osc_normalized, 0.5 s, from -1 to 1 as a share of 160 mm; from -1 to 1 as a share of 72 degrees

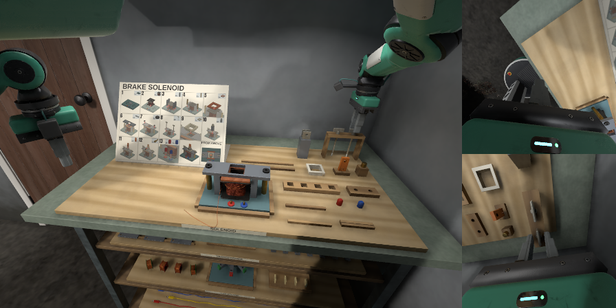R 633 -668 144, 0 0 -100, 99 -15 0, 24. L 378 193 177, 1 0 -100, 64 -77 1, 0. Base. Camera -66 -195 448, 86 -2 -50, -3 -100 0

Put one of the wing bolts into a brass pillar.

[-0.001, 0.001, -0.002, 0.002, 0.001, 0.001, 1.00, 0.000, 0.000, 0.000, 0.000, 0.000, 0.000, 1.00, 0.000, 0.000, 0.000]
